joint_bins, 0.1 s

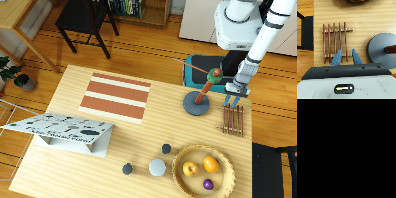R joints -83 43 114 9 -8 -7, 136 590 838, 8 51 -85, 99 -16 1, 34. Torso joints 518. Base. Camera 552 942 1719, 4 -38 -93, -100 -6 -2

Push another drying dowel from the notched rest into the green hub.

129 131 125 118 129 137 78 128 128 128 128
